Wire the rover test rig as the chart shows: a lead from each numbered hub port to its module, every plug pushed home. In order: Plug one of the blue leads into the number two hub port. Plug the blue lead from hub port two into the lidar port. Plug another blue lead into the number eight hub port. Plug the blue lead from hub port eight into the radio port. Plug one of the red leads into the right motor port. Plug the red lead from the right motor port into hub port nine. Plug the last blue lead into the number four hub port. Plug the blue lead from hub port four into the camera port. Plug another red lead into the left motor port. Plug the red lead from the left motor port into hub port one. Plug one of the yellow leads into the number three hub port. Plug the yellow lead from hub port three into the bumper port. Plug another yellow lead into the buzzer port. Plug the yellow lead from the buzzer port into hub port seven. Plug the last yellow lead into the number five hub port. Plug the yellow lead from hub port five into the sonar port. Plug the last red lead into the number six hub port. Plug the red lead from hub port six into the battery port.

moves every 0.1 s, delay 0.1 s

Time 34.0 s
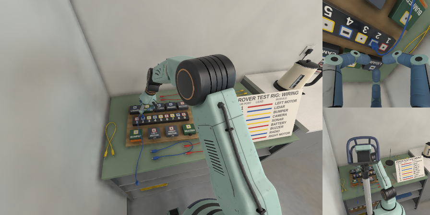C547 R473642377468595500406468487027t500479633i519511633m481511633e525540307

hold
hold
hold
R517483514t500502500i498499500m502499500
R530469522500503499500t500501499i497499498m502499498
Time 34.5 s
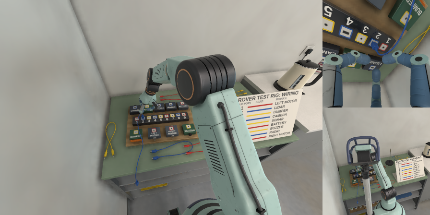C547 R476639379468595500406468487027t500479633i519510633m481511633e526540308

R518480494500513495500t500504498i494497496m506497497
R497499459501522492500t500501500i498499499m502499499
R487507445502524491500t500503499i495497498m505497498
R488509446502523492500t500500501i500500501m500500501
R491511450502522494500i502501502m498501502
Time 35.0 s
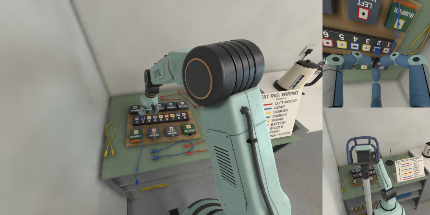C547 R478636365480597510404478518018t500482631i514508631m486508630e527529297

R492511453502521496500t500499501
R492512454501520498500
R493512455501518499500
R494512457501517499500
R495512459501517500500
